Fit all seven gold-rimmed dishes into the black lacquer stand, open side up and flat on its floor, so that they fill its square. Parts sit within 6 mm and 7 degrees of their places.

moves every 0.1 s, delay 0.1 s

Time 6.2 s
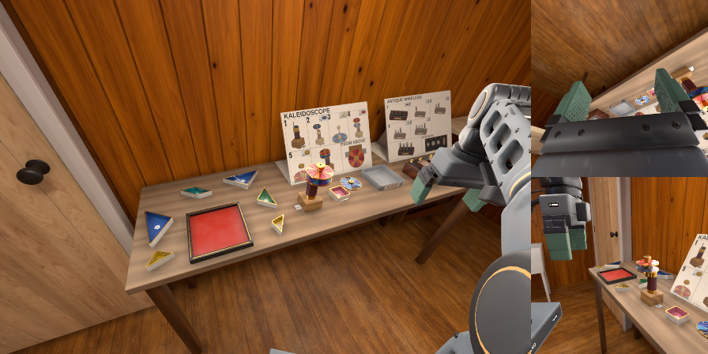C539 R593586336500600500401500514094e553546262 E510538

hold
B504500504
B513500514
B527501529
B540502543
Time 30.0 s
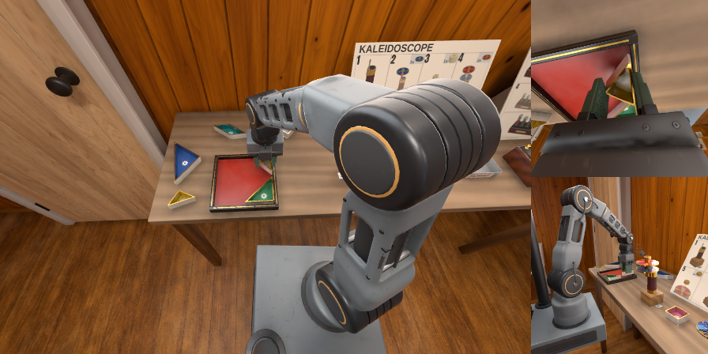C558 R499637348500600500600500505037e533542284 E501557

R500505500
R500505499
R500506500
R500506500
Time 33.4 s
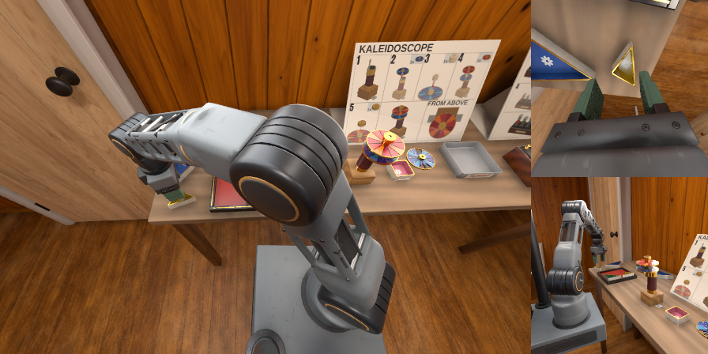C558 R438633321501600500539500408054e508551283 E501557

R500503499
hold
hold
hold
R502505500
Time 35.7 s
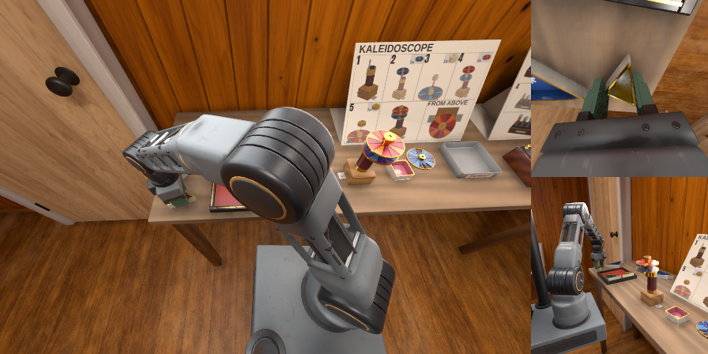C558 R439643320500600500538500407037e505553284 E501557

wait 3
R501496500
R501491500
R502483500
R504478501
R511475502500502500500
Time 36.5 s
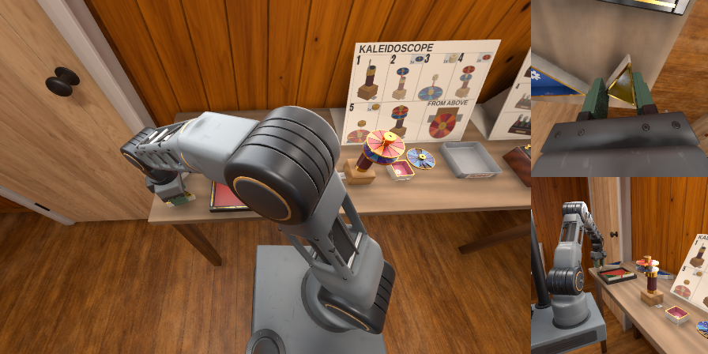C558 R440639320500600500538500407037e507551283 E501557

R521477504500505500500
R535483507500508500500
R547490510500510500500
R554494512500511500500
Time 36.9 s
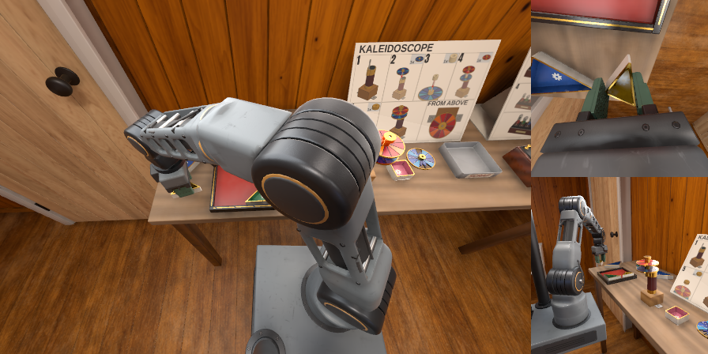C558 R449630322500600500532500405037e515547281 E501557

R557497513500512500500
R555500512500512499500
R549503511500510499500
R536506508500508499500
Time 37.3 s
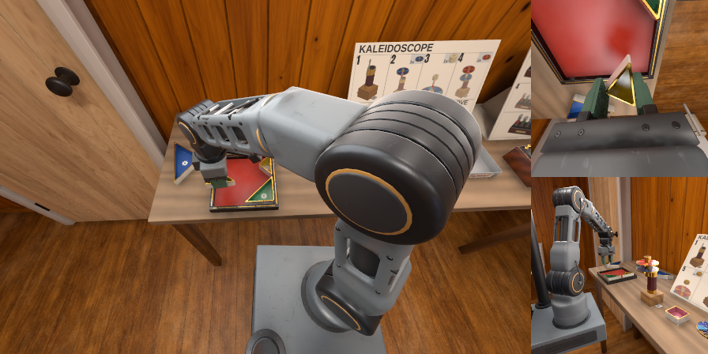C558 R472629328499600500515500401037e529541276 E501557

R524508505500505499500
R513508503500503500500
R506506502500501500500
hold
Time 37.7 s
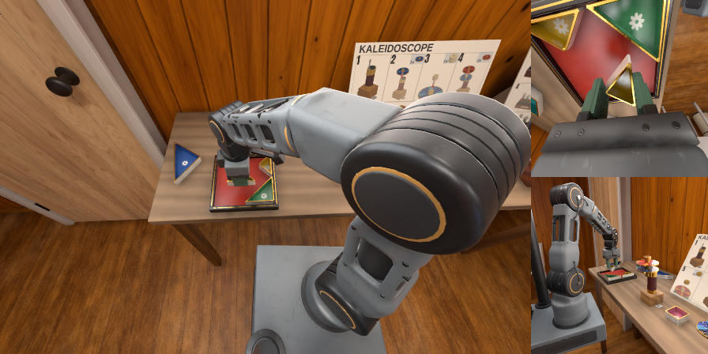C558 R483632330500600500506500400037e533541275 E501557

hold
hold
R500500500
R500502499
R500505499
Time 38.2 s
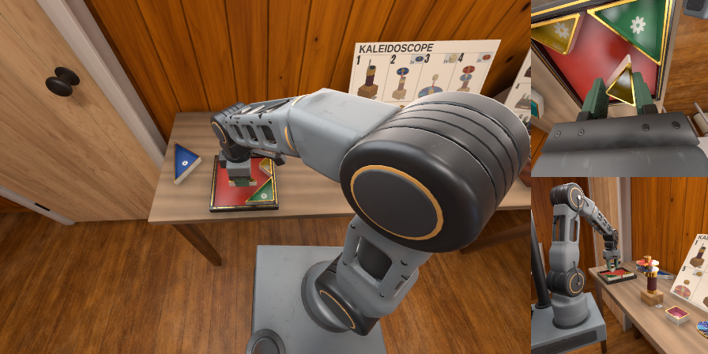C558 R484632331500600500506500400037e533541275 E501557

R500506499
R500505499
R500505499
R500506500
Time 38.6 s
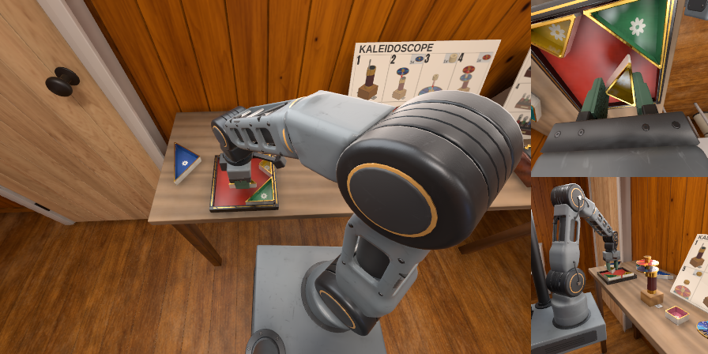C558 R484635330500600500506500400037e532541276 E501557

R500506500
R501505500
R501505500
R500505500
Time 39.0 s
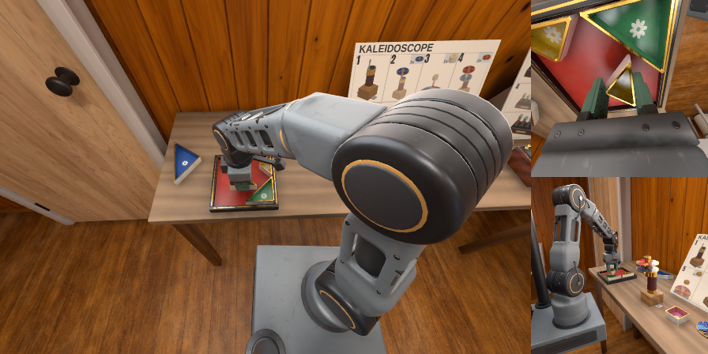C558 R484637330500600500506500400037e532541277 E501557

R500506500
R500506500
R500505500
R500505500
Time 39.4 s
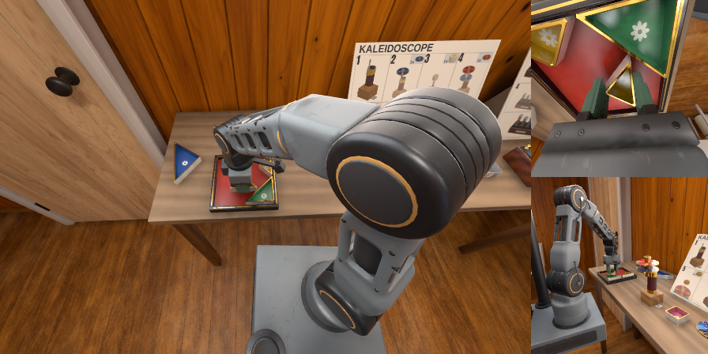C558 R484640330500600500506500400037e531541278 E501557

R500504500
hold
R500501500
hold
hold
R500500500
hold
hold
hold
R500500500500500500510
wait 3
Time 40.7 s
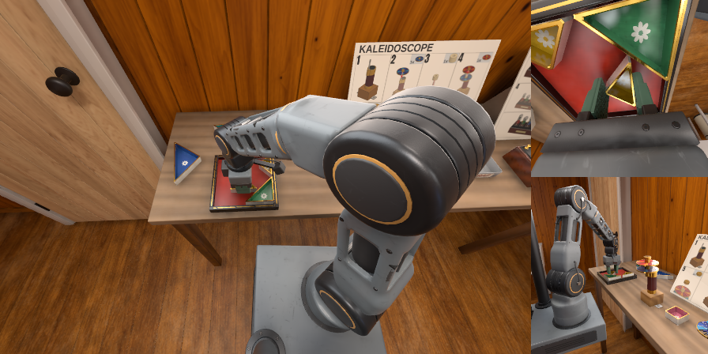C558 R484641330500600500506500400037e530542279 E501557

hold
hold
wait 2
R500497500
R500492500500500500468
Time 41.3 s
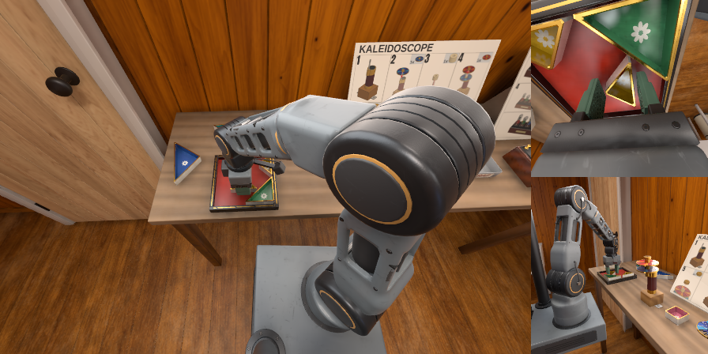C558 R484641330500600500506500400047e530542279 E501557

R502485502
R504479504
R511475509
R519474516
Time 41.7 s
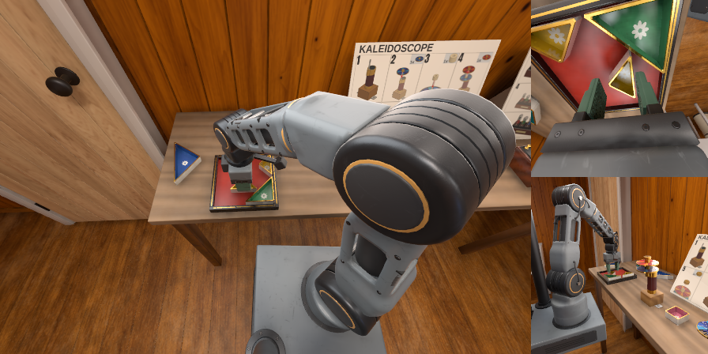C558 R485635331500600500506500400040e532541276 E501557

R529475524
R538477529500499500500
R544478531
R547479531500499500500
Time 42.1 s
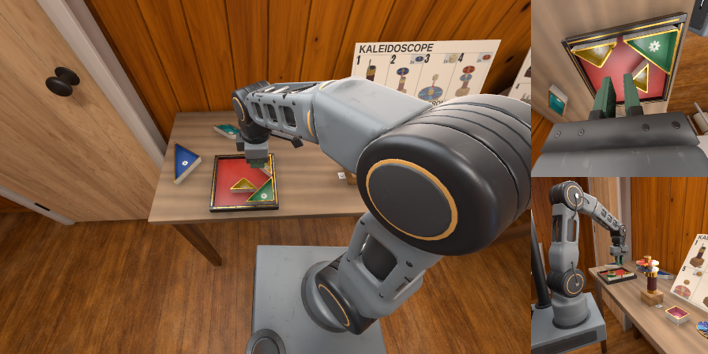C558 R496624341500600500507500400015e537540274 E501557

R550479529
R552479527500499499500
R553480524500498499500
R555480521
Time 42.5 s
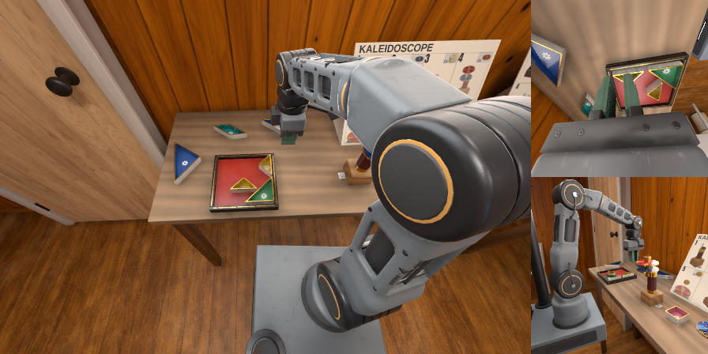C558 R517615354499600500508500400015e540540276 E501557

R557481517
R557483513500499499500
R558486510
R560489506500498500500
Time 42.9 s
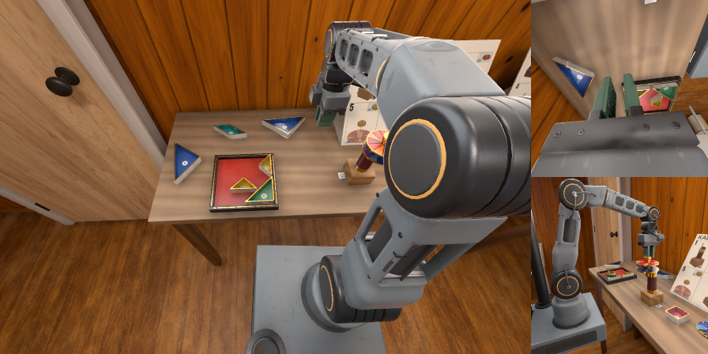C558 R541607362500600500510500401015e544540279 E501557

R562493502
R562497498
R561500494500499499500
R559503491500498499500
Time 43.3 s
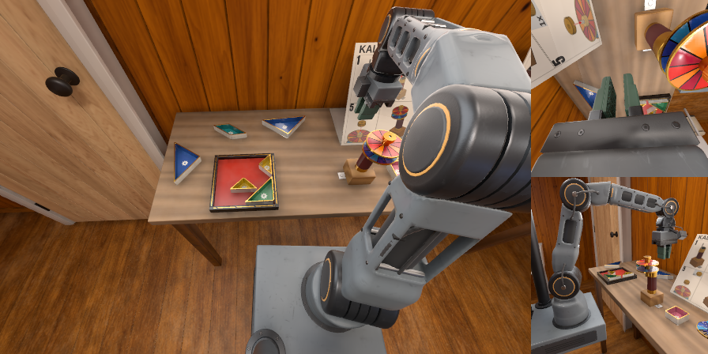C558 R567603364499600500512500401015e549541282 E501557

R555509489
R550517489
R541530489500499499500
R533541490
